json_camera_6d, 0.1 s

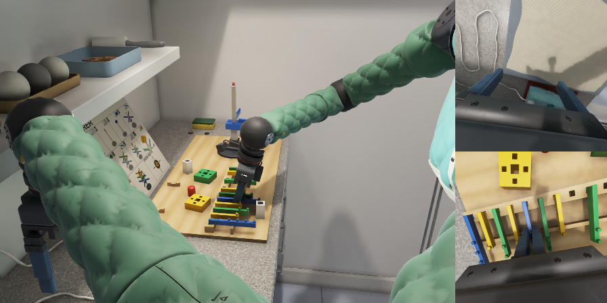R 28 134 1191, -23 88 42, 17 -39 90, 7. L -243 162 639, 2 92 40, -14 40 -91, 110. Base. Camera 642, -2 -92 -40
{"right": {"position": [0.028, 0.134, 1.191], "rotation": [-0.958, -0.280, 0.053, 0.165, -0.394, 0.904], "gripper": 0.007}, "left": {"position": [-0.243, 0.162, 0.639], "rotation": [0.991, 0.034, -0.133, -0.136, 0.396, -0.908], "gripper": 0.110}, "base": [0.000, 0.000, 0.000]}

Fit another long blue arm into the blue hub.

{"right": {"position": [0.028, 0.133, 1.191], "rotation": [-0.958, -0.281, 0.053, 0.166, -0.394, 0.904], "gripper": 0.000}, "left": {"position": [-0.243, 0.162, 0.639], "rotation": [0.991, 0.034, -0.133, -0.136, 0.396, -0.908], "gripper": 0.110}, "base": [0.000, 0.000, 0.000]}
